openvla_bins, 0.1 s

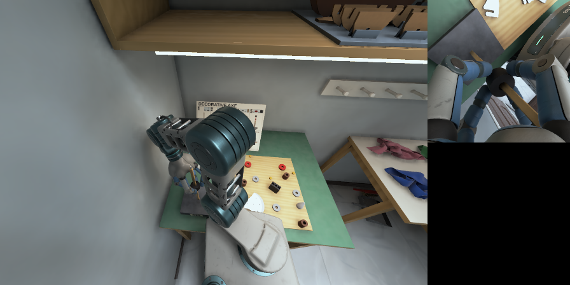R -80 179 599, 36 80 48, 2 51 -86, 36, tips 0 -26 157, 28 0 157, 0 28 158, -27 0 157. Base. Camera 771, 0 -64 -77

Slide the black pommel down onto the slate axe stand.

128 135 137 128 128 128 33 128 128 128 128 128 128 128 128 128 128 128 128 128 128 128
